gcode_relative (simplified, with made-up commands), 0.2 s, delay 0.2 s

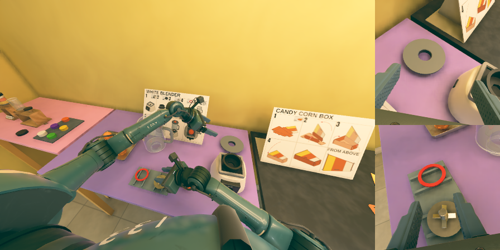R 348 203 94, 17 80 -58, 98 -21 0, 42. L 584 31 209, 35 -72 -59, -90 -43 0, 94. Base. Head 15 40. Camera 111 22 606, 74 20 -64, 26 -97 0

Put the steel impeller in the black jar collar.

T1 G91 G1 X1.5 Y3.9 Z-20.6 A-0.1 B-0.1 C-0.5 S42.2
